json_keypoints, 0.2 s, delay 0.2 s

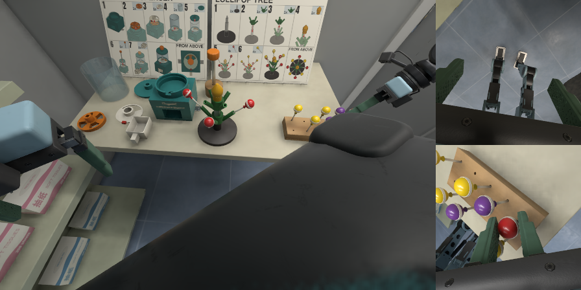R 267 -595 85, 28 46 -84, 16 -89 -44, 25. L 363 104 221, 0 0 -100, 0 -100 0, 110. Base. Camera 169 -39 455, 48 -31 -82, -54 -84 0
{"right": {"points": [233.6, -650.6, 186.3, 263.9, -574.9, 95.3, 271.0, -614.9, 75.6]}, "left": {"points": [363.3, 103.9, 341.2, 363.4, 38.8, 221.3, 363.2, 168.8, 221.2]}, "base": [0.0, 0.0, 0.000]}

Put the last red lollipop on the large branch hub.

{"right": {"points": [233.9, -650.8, 209.2, 264.7, -577.6, 117.1, 270.9, -612.9, 99.7]}, "left": {"points": [363.0, 103.9, 341.0, 363.0, 38.9, 221.1, 362.9, 168.9, 221.0]}, "base": [0.1, -0.1, 0.000]}
